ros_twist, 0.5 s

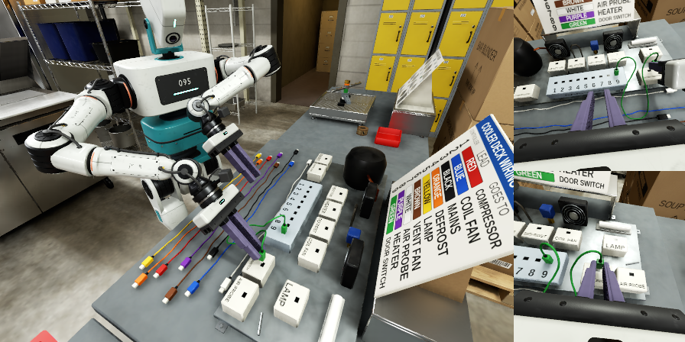R 680 -180 98, 68 20 -71, 28 -96 0, 15. L 515 -28 170, 68 20 -71, 29 -96 0, 23. Base. Camera 971 -449 599, -60 58 -55, 71 71 -3

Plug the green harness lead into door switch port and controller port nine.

right_twist: {linear: {x: 0.000, y: 0.000, z: -0.047}, angular: {x: 0.00, y: 0.00, z: 0.00}}
right_gripper: {position: 0.000}
left_twist: {linear: {x: 0.000, y: 0.000, z: 0.000}, angular: {x: 0.00, y: 0.00, z: 0.00}}
left_gripper: {position: 0.023}
cmd_vel: {linear: {x: 0.000, y: 0.000}, angular: {z: 0.000}}
